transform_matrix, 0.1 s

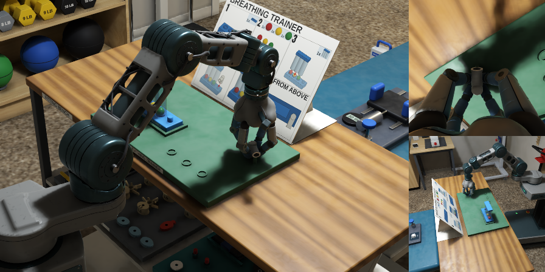R 686 70 45, 0 0 -100, -39 92 0, 17, tips 0 -18 156, 18 0 156, 0 18 157, -18 0 156. Camera -203 -1054 1035, 46 69 -56, 84 -54 2
matrix: -0.920 -0.391 0.001 0.686 -0.391 0.920 -0.001 0.070 0.000 -0.001 -1.000 0.045; gripper: 0.017; thumb: 0.000 -0.018 0.156; index: 0.018 0.000 0.156; middle: 0.000 0.018 0.157; ring: -0.018 0.000 0.156

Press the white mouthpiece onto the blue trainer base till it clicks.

matrix: -0.920 -0.391 0.001 0.686 -0.391 0.920 -0.001 0.070 0.000 -0.001 -1.000 0.046; gripper: 0.000; thumb: 0.000 0.005 0.143; index: -0.014 0.000 0.134; middle: 0.000 -0.015 0.133; ring: 0.014 0.000 0.134
